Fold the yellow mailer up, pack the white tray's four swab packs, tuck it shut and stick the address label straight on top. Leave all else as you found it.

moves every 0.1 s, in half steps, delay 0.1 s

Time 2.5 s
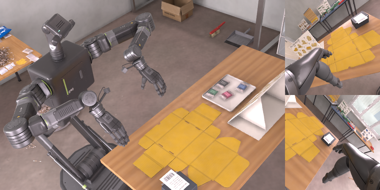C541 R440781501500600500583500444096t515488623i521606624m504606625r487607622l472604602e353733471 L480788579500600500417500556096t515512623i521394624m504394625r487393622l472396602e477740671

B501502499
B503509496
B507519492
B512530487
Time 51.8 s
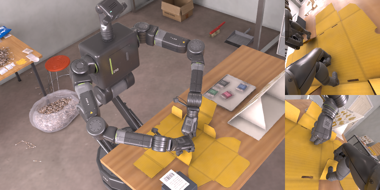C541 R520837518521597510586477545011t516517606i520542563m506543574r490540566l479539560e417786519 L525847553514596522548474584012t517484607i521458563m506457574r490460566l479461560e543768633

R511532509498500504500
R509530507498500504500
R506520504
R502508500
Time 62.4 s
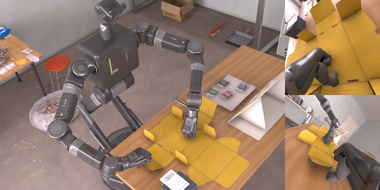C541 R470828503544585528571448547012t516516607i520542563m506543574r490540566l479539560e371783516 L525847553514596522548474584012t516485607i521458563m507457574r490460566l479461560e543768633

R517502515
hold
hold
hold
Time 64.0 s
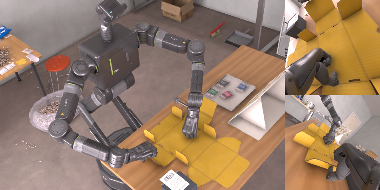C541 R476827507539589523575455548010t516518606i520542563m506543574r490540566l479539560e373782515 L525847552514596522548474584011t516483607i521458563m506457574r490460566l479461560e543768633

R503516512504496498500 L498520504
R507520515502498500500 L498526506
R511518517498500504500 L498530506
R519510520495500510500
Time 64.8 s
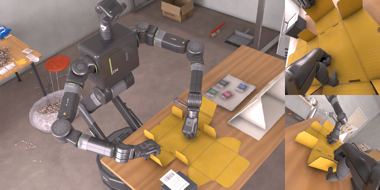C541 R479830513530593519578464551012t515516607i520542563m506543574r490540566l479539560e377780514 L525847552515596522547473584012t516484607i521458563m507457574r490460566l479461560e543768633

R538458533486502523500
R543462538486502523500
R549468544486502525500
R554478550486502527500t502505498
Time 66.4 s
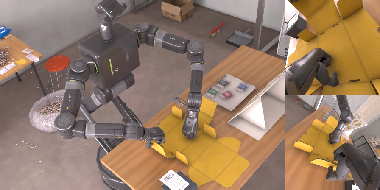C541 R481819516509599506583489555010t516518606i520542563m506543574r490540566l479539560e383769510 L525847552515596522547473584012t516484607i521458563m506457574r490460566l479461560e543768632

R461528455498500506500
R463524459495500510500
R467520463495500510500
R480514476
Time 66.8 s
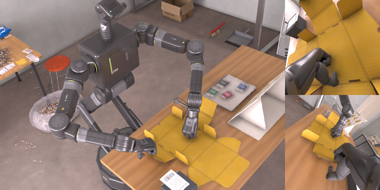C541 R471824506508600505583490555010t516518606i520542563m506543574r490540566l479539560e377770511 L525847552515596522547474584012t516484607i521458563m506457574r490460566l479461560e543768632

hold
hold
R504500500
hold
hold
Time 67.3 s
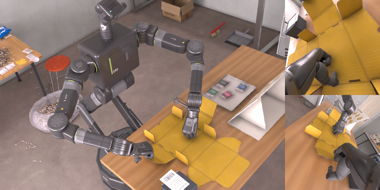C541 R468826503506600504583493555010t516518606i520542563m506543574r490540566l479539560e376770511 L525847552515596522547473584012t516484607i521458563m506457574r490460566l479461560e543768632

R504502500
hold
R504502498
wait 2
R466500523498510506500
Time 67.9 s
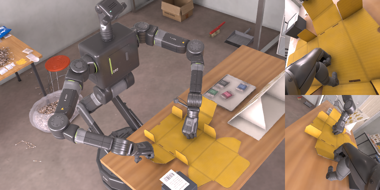C541 R468826503506600504583493555010t516518606i520542563m506543574r490540566l479539560e376770511 L525847552515596522547473584012t516484607i521458563m506457574r490460566l479461560e543768632

R432498551495518510500
R432502575495522510500
R457506589495524510500e438474517
R482510599497524510500
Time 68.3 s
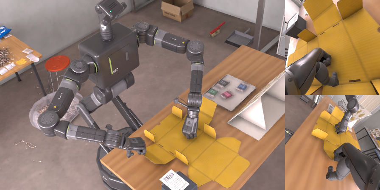C541 R457826512501600501589499546010t516518606i520542563m506543574r490540566l479539560e363767514 L525847552515596522547473584012t516484607i521458563m506457574r490460566l479461560e543768632

R496510606499526508500
R503512609499526508500
R506514605499526508500
R513516591500530506500
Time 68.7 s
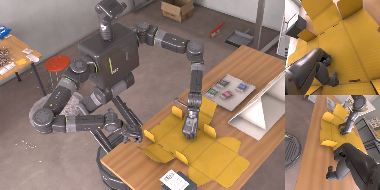C541 R454828534495600499596506529010t516518606i520542563m506543574r490540566l479539560e359765515 L525847552515596522547473584012t516484607i521458563m507457574r490460566l479461560e543768632

R520516572498534502500
R528514552498538500500
R535514535500538498500
R536514525500538498500
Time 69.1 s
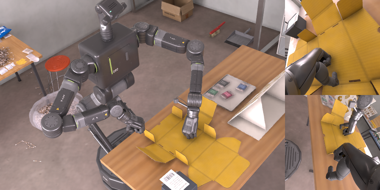C541 R457832551492600499600508505010t516518606i520542563m506543574r490540566l479539560e368772514 L525847552515596522547474584012t516484607i521458563m507457574r490460566l479461560e543768632

R536514523498538498500e560542499 L500526506
R536514523498538498500 L500502506
R536514523498538498500 L498478502
R534512523498538496500 L496466478
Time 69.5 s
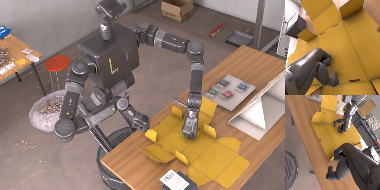C541 R465835556494600500597506478010t516518606i520542563m506543574r490540566l479539560e380782514 L525846552515596522547473584011t516483607i521458563m507457574r490460566l479461560e543768633

R532510527498536496500 L496470454500500502500
R530512526498536498500 L492494447500500502500
R530512526498536498500 L492518453500500502500
R532514527498536498500e570542532 L496528472
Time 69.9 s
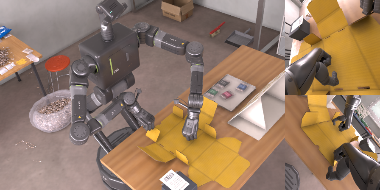C541 R472837561496600501588504452010t516518606i520542563m506543574r490540566l479539560e394792518 L524842544513597523548474584011t516483607i521458563m506457575r490460566l479461560e540768626

R534512527498536498500e569538536 L499530492e485514485
R532512529498536498500e565538541 L500530502
R530512526498534496500e557536541 L500534504
R519510516498522498500 L500536504
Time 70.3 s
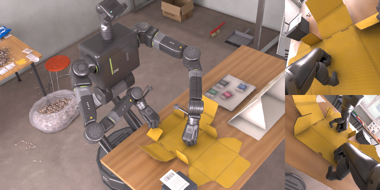C541 R479840567499600501571502430010t516518606i520542563m506543574r490540566l479539560e409801526 L524847540513597522548474584011t516483607i521458563m506457574r490460566l479461560e536770622

hold
hold
hold
hold
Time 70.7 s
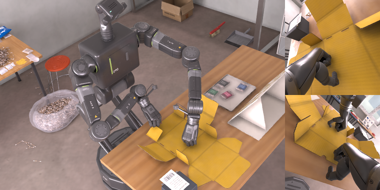C541 R481841569500600500564500423010t516518606i520542563m506543574r490540566l479539560e413804529 L524847540514597522547474584011t516484607i521458563m506457574r490460566l479461560e535771621

hold
R502500494
hold
R502500494
hold
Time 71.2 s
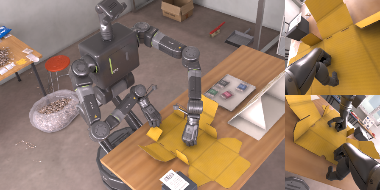C541 R481841569500600500564500424010t516518606i520542563m506543574r490540566l479539560e413804529 L524847540514596522547474584011t516484607i521458563m506457574r490460566l479461560e535771621

hold
hold
R514520497500502500500
R526534496500504500500
R525528490
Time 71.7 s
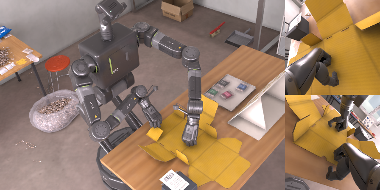C541 R483843569500600500564500423010t516518606i520542563m506543574r490540566l479539560e413804529 L524847540514596522547474584011t516484607i521458563m506457574r490460566l479461560e535771621

R519512485502502500500
R515504483
R513502485
hold
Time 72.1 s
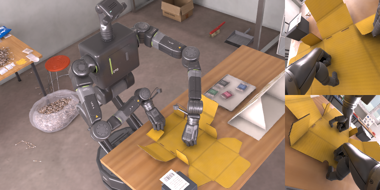C541 R486846566500600500563500422010t516518606i520542563m506543574r490540566l479539560e414805530 L524847540514596522547474584011t516484607i521458563m506457574r490460566l479461560e535771621

hold
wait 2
R504502494498500500500
R502500494494500496500
R502496494489500491500
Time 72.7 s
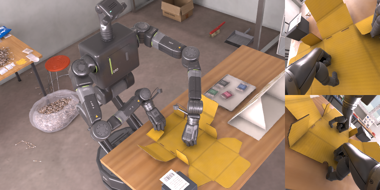C541 R487845566500600499563499422011t516517606i520542563m506543574r490540566l479539560e415805530 L524847540514596522547474584011t516484607i521458563m506457574r490460566l479461560e535771621

R502492494487500489500
R502490496485500489500
R502488496485500487500e508496501
R502490496485500487500e508496501
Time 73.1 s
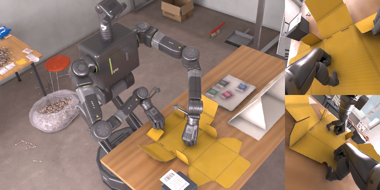C541 R487844566508599489562486423011t517517607i520542563m506543574r490540566l479539560e415805531 L524847540514596522547474584011t516484607i521458563m506457574r490460566l479461560e535771621

R502490496487500489500e506498502
R502490496485502487500e506500504
R502486498479502482500
R502484498474500478500
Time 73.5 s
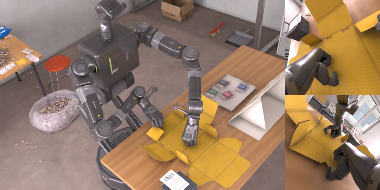C541 R487842566518596478560472425012t517516607i520542563m506543574r490540566l479539560e416805531 L524847540514596522547474584011t516484607i521458563m506457574r490460566l479461560e535771621

R502482498472500476500
R502480498472500478500e507512513
R506476494483500487500e497514512
R511470489e489512507
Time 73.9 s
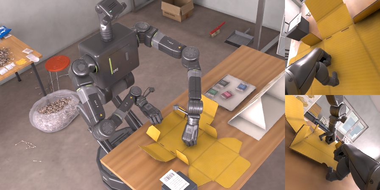C541 R487837566532586460554449434011t517517607i520542563m506543574r490540566l479539560e418806533 L524847540514596522547474584011t516484607i521458563m506457574r490460566l479461560e535771621

R513464483e488510503
R518458479e490508501
R522462476e492506503
R524468474498500498500e492506503
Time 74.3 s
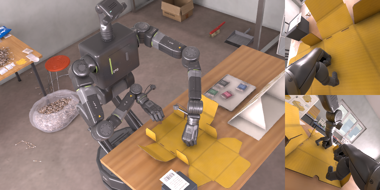C541 R490829562533585460554448434010t517518606i520542563m506543574r490540566l479539560e415809534 L524847540514596522547474584011t516484607i521458563m506457574r490460566l479461560e535771621

R516482481e496504502
R507494491500500500500e498502502
R502500496
hold
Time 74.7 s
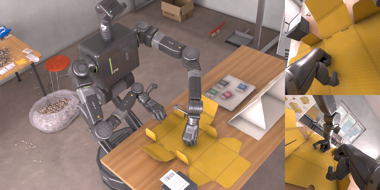C541 R493826560533585459553447434010t517518606i520542563m506543574r490540566l479539560e414809534 L524847540514596522547474584011t516484607i521458563m506457574r490460566l479461560e535771621

R502502498502500502500
R496504504511500509500
R489506511523500518500
R485510515528500522500
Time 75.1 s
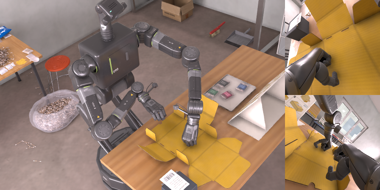C541 R491826561529588464556453431010t517518606i520542563m506543574r490540566l479539560e414810535 L524847540514596522547474584011t516484607i521458563m506457574r490460566l479461560e535771621

R483514517530500524500
R483524515528500524500e497510510
R485536515528500522500e491512509
R485556515528500522500e481518513
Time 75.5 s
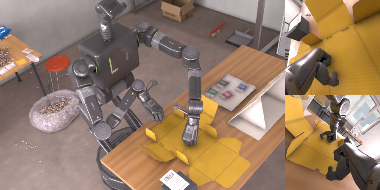C541 R487830566513598483562479424010t517518606i520542563m506543574r490540566l479539560e414812537 L524847540514596522547474584011t516484607i521458563m506457574r490460566l479461560e535771621

R485570515526500522500e475522514
R494564506519500516500e477516510
R504550494509500507500
R511528485504500502500
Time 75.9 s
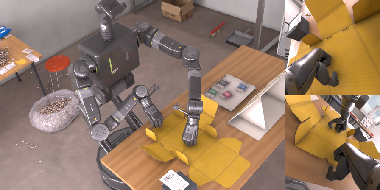C541 R484843569500600499563499422010t517518606i520542563m506543574r490540566l479539560e409816540 L524847540514596522547474584011t516484607i521458563m506457574r490460566l479461560e535771621

R515512483
R515502483
R513502485
hold
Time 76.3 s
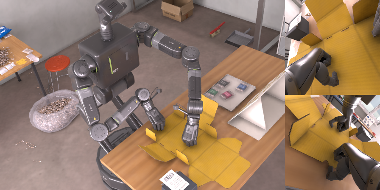C541 R486846566500600500563500422010t516518606i520542563m506543574r490540566l479539560e409816539 L524847540514596522547474584011t516484607i521458563m506457574r490460566l479461560e535771621

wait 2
R504504494
R504502494
R504500494494500496500
R504496494489500491500
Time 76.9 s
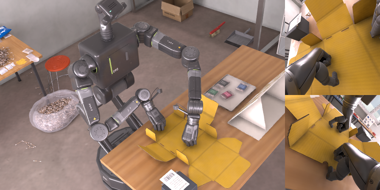C541 R487846566500600500563500422011t516517606i520542563m506543574r490540566l479539560e409815539 L524847540514596522547474584011t516484607i521458563m506457574r490460566l479461560e535771621

R504492494485502489500
R502490494485502487500
R502488496485500487500
R502488496485500487500
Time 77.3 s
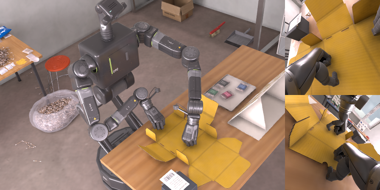C541 R487844566508599490562487423011t517517607i520542563m506543574r490540566l479539560e408816539 L524847540514596522547474584011t516484607i521458563m506457574r490460566l479461560e535771621

R504488496485500487500e504496496
R502490496483500487500
R502486496479502482500
R502484498474502478500
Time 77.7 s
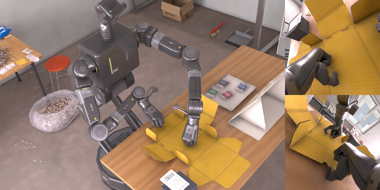C541 R487842566518596478561472426012t517516607i520542563m506543574r490540566l479539560e408815539 L524847540514596522547474584011t516484607i521458563m506457574r490460566l479461560e535771621

R502482498472500476500e495510510
R502480498472500478500e487516517
R507474492481500484500e486518519
R511468489e491514517
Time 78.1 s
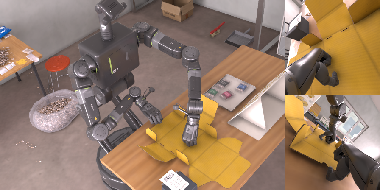C541 R487837566532586460554449433011t517517607i520542563m506543574r490540566l479539560e407818541 L524847540514596522547474584011t516484607i521458563m507457574r490460566l479461560e535771621

R515464485e495512516
R520458479e501508512
R522462474e510500503
R522468474e515492493
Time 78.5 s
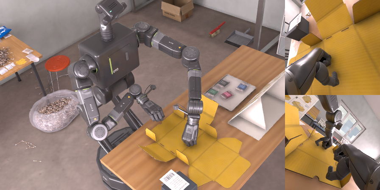C541 R490829562533585459553447434010t517518606i520542563m506543574r490540566l479539560e406820544 L524847540514596522547474584011t516484607i521458563m506457574r490460566l479461560e535771621

R518480481
hold
hold
hold
hold
